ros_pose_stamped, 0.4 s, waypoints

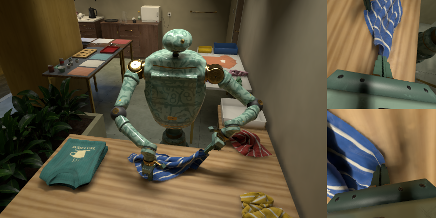R 469 -80 814, 1 1 -100, 99 -17 1, 2. L 341 221 944, 7 -57 -82, -100 1 -9, 2. Base. Camera 1337 131 1801, -85 -13 -51, -15 99 0
right_pose: {position: {x: 0.4695, y: -0.0804, z: 0.8136}, orientation: {x: 0.764, y: 0.645, z: 0.006, w: 0.000}}
right_gripper: {position: 0.0023}
left_pose: {position: {x: 0.3411, y: 0.2211, z: 0.9443}, orientation: {x: 0.661, y: -0.687, z: 0.240, w: 0.182}}
left_gripper: {position: 0.0019}
base: {forward: 0.0000, left: 0.0000, turn_left: 0.000}

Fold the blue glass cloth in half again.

right_pose: {position: {x: 0.4648, y: -0.0807, z: 0.8111}, orientation: {x: 0.764, y: 0.645, z: 0.004, w: -0.001}}
right_gripper: {position: 0.0009}
left_pose: {position: {x: 0.3412, y: 0.2210, z: 0.9443}, orientation: {x: 0.661, y: -0.687, z: 0.241, w: 0.183}}
left_gripper: {position: 0.0000}
base: {forward: -0.0001, left: 0.0001, turn_left: 0.000}
